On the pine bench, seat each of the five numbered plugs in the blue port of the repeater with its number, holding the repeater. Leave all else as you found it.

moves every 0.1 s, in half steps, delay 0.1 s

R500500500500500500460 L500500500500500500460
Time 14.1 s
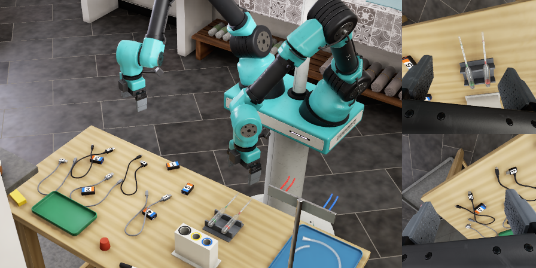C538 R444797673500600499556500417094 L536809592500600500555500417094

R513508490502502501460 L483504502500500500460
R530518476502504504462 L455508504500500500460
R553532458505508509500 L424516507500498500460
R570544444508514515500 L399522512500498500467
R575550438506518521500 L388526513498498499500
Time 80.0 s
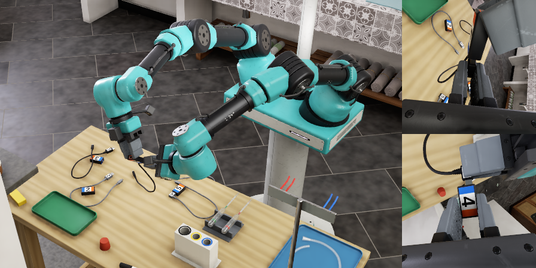C538 R454774572528588463573455449024 L463785578426545550515438577009

L491492495
L488490493
L486486491
L486486491
L485486493
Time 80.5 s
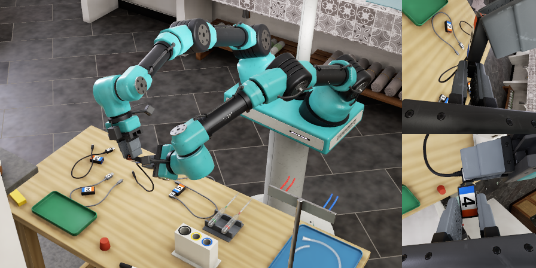C538 R453773572527588461573455449024 L461784577427545551515438577009

L488488493
L491490495
L498496499
L503502503
L506506505
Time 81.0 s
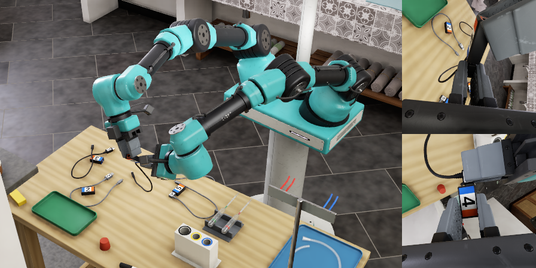C538 R453773572528588462573455449024 L461784577427545551515438577009

L508506506
L506504505
hold
hold
hold
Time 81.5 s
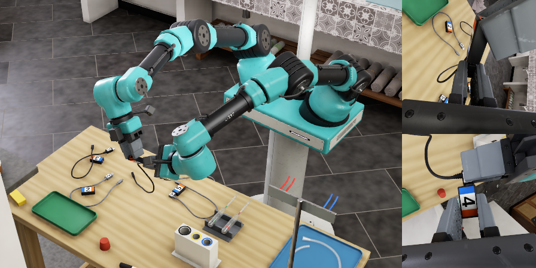C538 R454774572529588464573455449024 L462785577426545550515438577009

L496496499
L491492495
L487488494
L484486492
L482484490
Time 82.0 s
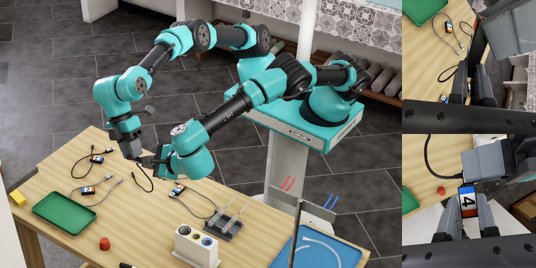C538 R453773572528588462573455449024 L461784577427545551515438577009

L483482489
L485484490
hold
hold
hold
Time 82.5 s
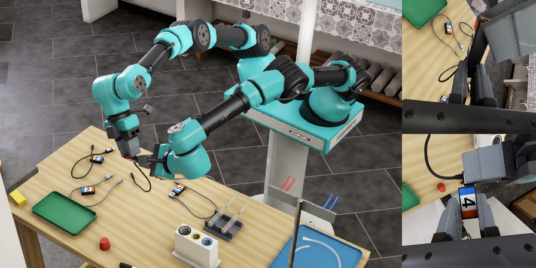C538 R452772572526588461573455449024 L460783576427545552516438577009

hold
L489488494
L491486495499496504500
L494482495496498507500
L494478495495500509500
L491478495495502509500
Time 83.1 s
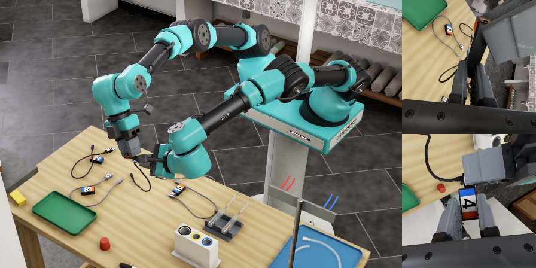C538 R452772572527588461573455449024 L460782576427545551518440578009

L489476494
L489476494496498507500
hold
L491480495
hold
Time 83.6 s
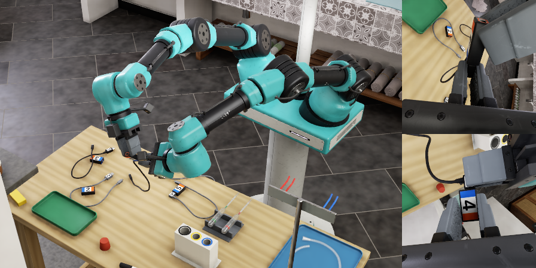C538 R452771572527588460573454449024 L459781575427545551520443579009

hold
L497490497502498504500
L501498498503498503500
L504506501503498500500
L506508502503498500500
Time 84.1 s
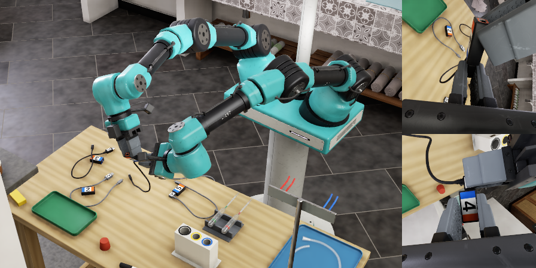C538 R453773572528588462573455449024 L460782575427545551520442579009

L506510502503498500500
L507512501503500497500
L504508501
hold
L502504501500500500500
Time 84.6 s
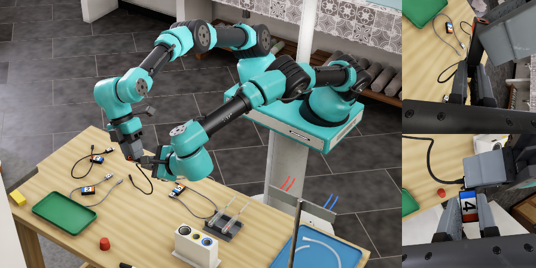C538 R454775572529588463573455449024 L461784576427545552518440578009

hold
hold
L500498500500500500510
L497496500500500500514
L497496500
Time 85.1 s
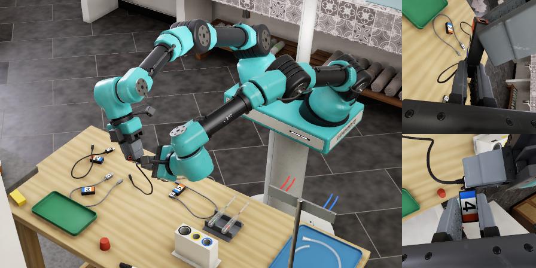C538 R454775572529588463573455449024 L461784576427545551518440578011

hold
hold
L503498497
L515490489
R499504502 L528484482497502500500
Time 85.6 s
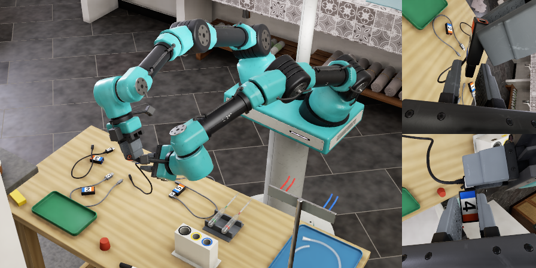C538 R454774572529588463573455449024 L462782575427545551518440578023

R492528501 L540488476485506503500
R480556499 L546498476469512506500
R472590493501504498500 L544518482447522511500
R469608490504512493500 L538538492427532512522
R478606489509538476500 L528552500420542512500
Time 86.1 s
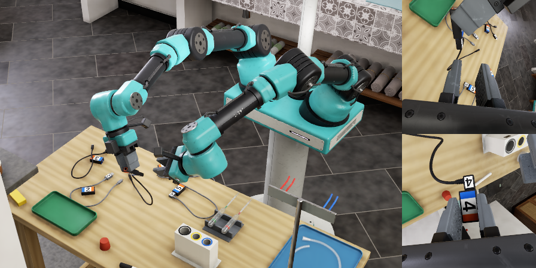C538 R449789571529588463572454447024 L472784570430555545532468589025

R491586492515562463500 L522556508421546510500
R497576495520574457500 L519564511424552510500
R503566497521574455500 L515568513425554508500
R506560499523572454500 L513576519428556508500
R508558499524574452500 L512580523435556506500
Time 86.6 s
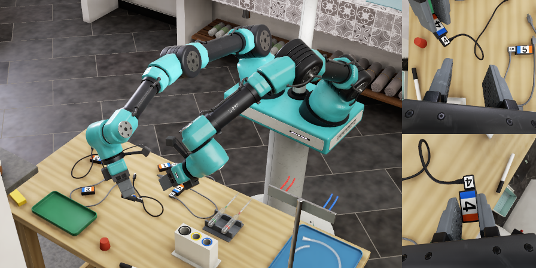C538 R448813570537582456502452412024 L478803573440576526573538557045

R512562502527574452500 L510576519453542503500
R515564504527574452500 L506560518473526501500
R521566509527572455500 L502532510489510501500
R527568515527566458500
R530558520520550467500
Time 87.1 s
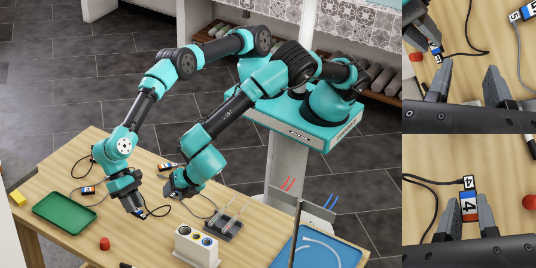C538 R453831571540576449431489429024 L480816576444580520582550529045

R529544519511528481500
R517526511506512492500
R506520502
R500510500
R500506500499500502517
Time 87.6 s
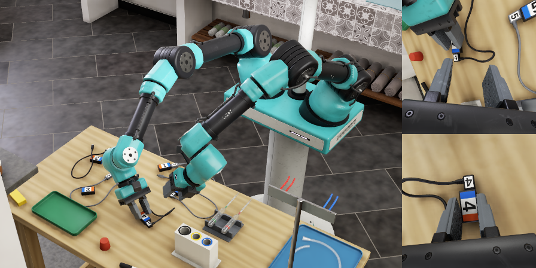C538 R457838574540575448421499438024 L480815576444580520582550530045

hold
hold
hold
hold
hold
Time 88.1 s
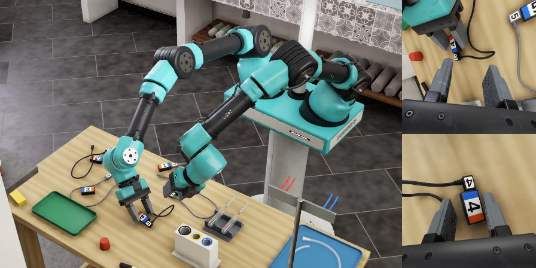C538 R457839574540575447421499438041 L480815576444580520582550530045

hold
hold
R500498500
hold
hold
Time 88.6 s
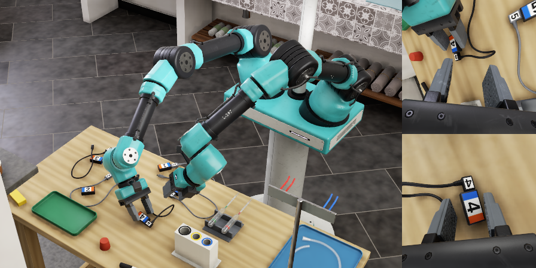C538 R457838574540575447421499438041 L480815576444580520582550530045

hold
R500504500501500498514
R500506500501500498528
R503506503
R507502504499500502531
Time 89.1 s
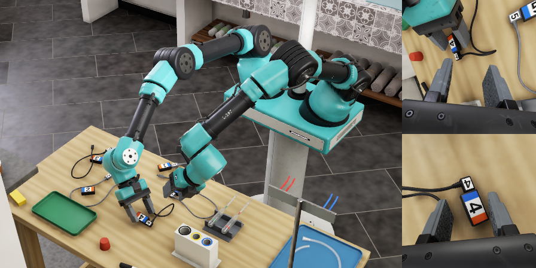C538 R457839574540575448421500438060 L480815576444580520582550530045

R509500505
R512500505500498500524
R512500505
R513500506
R512500507
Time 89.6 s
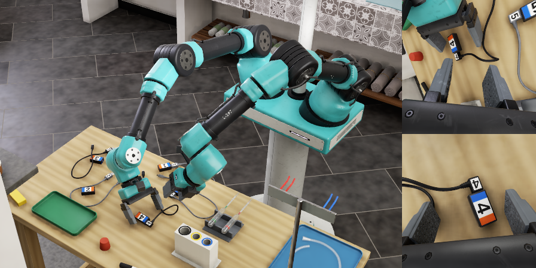C538 R459839575540575448422499438094 L480815576444580520582550530045

R512500507
R515500510
R515500510
R509500508
R503502503
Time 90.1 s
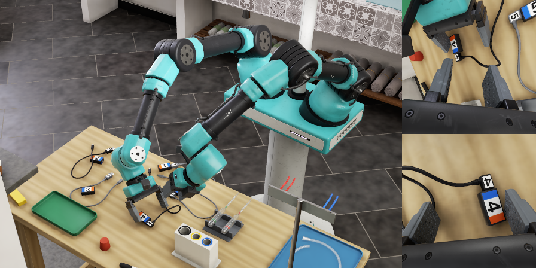C538 R463839577540575448422499438094 L480815576444580520582550530045

hold
R500500500
hold
hold
hold
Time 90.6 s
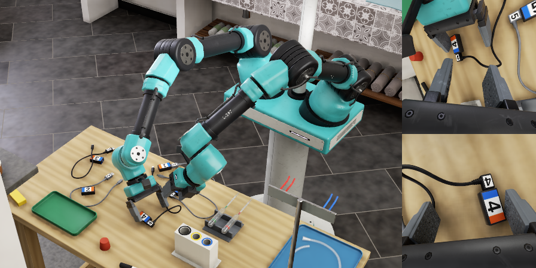C538 R463839578540575448422499438094 L480815576444580520582550530045

hold
hold
hold
hold
R493478499
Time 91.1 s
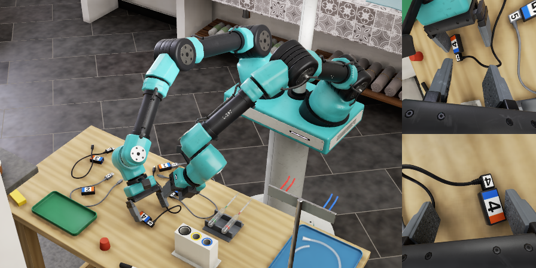C538 R463839578540575448422499438094 L480815576444580520582550530045

R484456500499498502460
R475450508495488509460
R465456520491474521460
R453458534485454534460
R445462545479436545468
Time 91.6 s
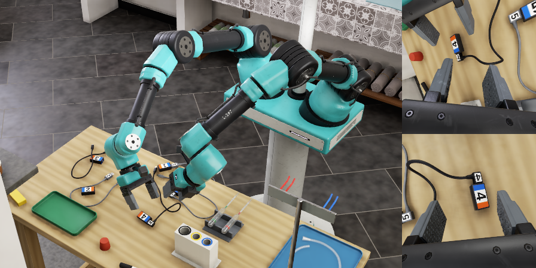C538 R457828581539577449432487428069 L480815576444580520582550530045

R443470546478428549500
R446474546478426549500
R449478546479424547500
R452482546481424544500 L496500502498502499506
R454486543484422544500 L476504514496504499500
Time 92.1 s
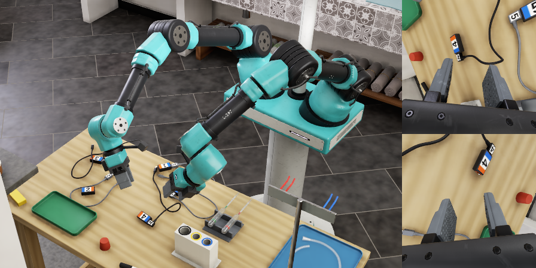C538 R441820595533585460514453413042 L479815576444580520582550529046

R454486543484422544500 L447506529490510502500
R457488542484420541500 L418510546476524504500
R457488542487418538500 L398514553462540502500
R460490542489418538500 L389516559449552505500
R461492541491418536500 L390518557442560507500
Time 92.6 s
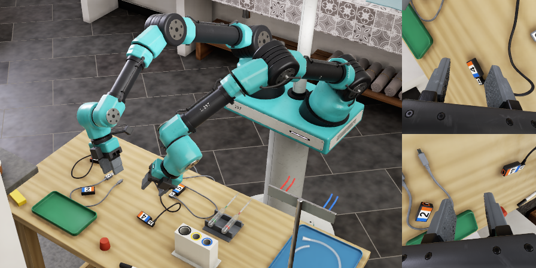C538 R430817605526591469578461451042 L460818587447583515584554499051

R461492541492416535500 L397518555438566506500
R461494541493414533500 L401520550437568507500
R462492539496412530500 L405520549435570509500
R464494540497414529500 L412522547437568507500
R464496540500414526500 L416526542438568509500
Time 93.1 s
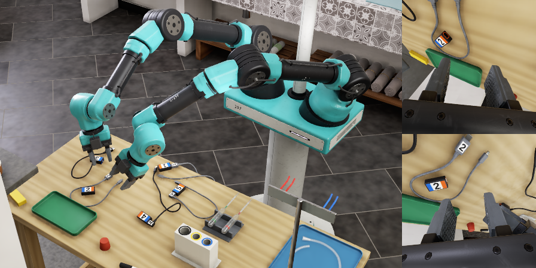C538 R420815616517597481595489528042 L433823601445584500555536424051

R464498540502414525500 L421532539441566508500
R464498540504412524500 L442538530454550506500
R462496546505410519500 L463536519471532504500
R457498552509410518500 L484524507485516503500
R451498558510418516500
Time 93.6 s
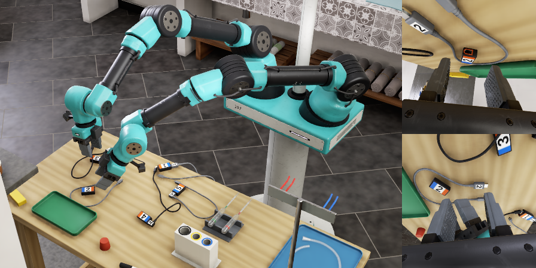C538 R410814629506600494544503590042 L418832609439579493512501401051

R454496555507442511500
R460496545503468505500
R477498525502486501500
hold
R500500500
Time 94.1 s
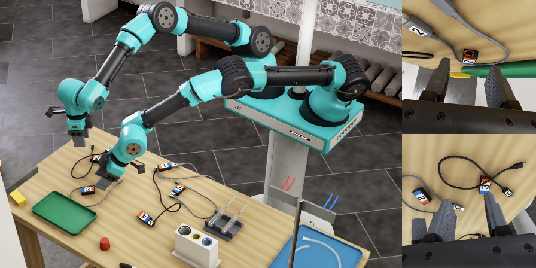C538 R400814640500600499506501600042 L418832609439579493512500401051

hold
L497500500500500500489
L494500498
L488502495
L481504492500498500500
L479508491
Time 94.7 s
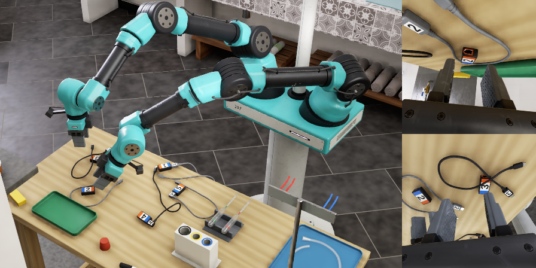C538 R400814640500600500507500600042 L415832608439579492512500401040

L481510492500500500500
L482512493
L481516495
L485520496
L490518497
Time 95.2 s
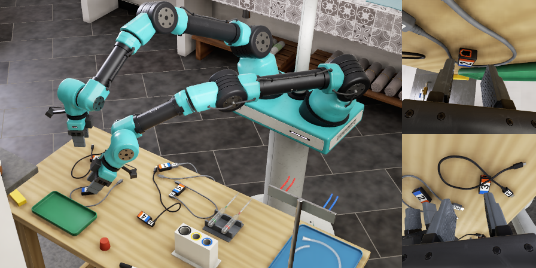C538 R400814640500600500507500600042 L410836607439579492512500401040

L494514498500500500497
L496512499
L497512500
L498506499500500500494
hold
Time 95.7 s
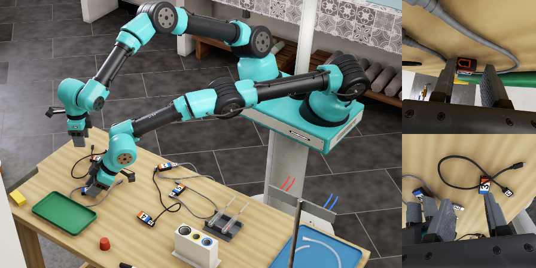C538 R400814640500600500507500600042 L409839606439579492512500401033

L500500500
L499500502500500500469
hold
L500500500
hold
